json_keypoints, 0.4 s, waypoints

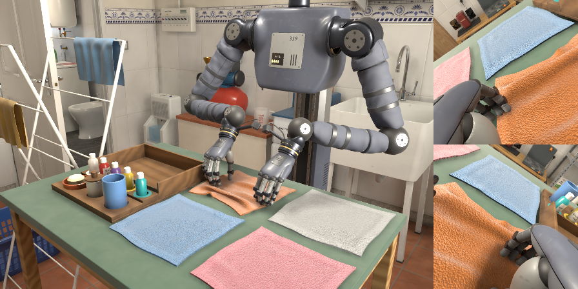R 375 -63 18, 4 14 -99, 100 -1 4, 48, tips 15 12 124, 21 74 125, 4 77 125, -13 75 122, -28 75 109. L 389 108 17, 4 -14 -99, -100 1 -4, 49, tips 15 -12 124, 21 -74 125, 4 -77 126, -12 -74 122, -27 -82 111. Base. Camera 1237 634 507, -73 -61 -32, -64 77 -1
{"right": {"points": [370.0, -80.0, 136.3, 341.1, -62.7, 16.2, 409.2, -63.7, 19.0], "thumb": [14.6, 12.0, 124.4], "index": [20.7, 73.6, 125.3], "middle": [3.7, 76.6, 125.4], "ring": [-12.7, 74.7, 122.0], "little": [-27.9, 75.3, 109.2]}, "left": {"points": [384.5, 124.7, 136.3, 354.6, 108.7, 16.1, 423.4, 108.0, 18.8], "thumb": [14.7, -11.6, 124.2], "index": [21.0, -73.8, 125.0], "middle": [4.2, -77.2, 125.5], "ring": [-12.3, -74.4, 122.0], "little": [-26.8, -82.5, 111.0]}, "base": [0.0, 0.0, 0.000]}

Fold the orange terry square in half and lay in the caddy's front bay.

{"right": {"points": [371.6, -80.6, 133.4, 345.3, -63.2, 13.7, 406.1, -64.3, 15.7], "thumb": [15.5, 11.9, 124.4], "index": [20.7, 65.5, 125.3], "middle": [3.7, 68.9, 125.5], "ring": [-12.7, 65.9, 121.2], "little": [-28.0, 67.2, 109.2]}, "left": {"points": [385.9, 125.1, 132.6, 358.8, 108.9, 12.8, 420.4, 108.3, 14.8], "thumb": [14.7, -12.6, 124.2], "index": [21.0, -67.2, 125.0], "middle": [4.3, -70.5, 124.6], "ring": [-12.3, -64.5, 122.0], "little": [-27.8, -90.4, 109.0]}}
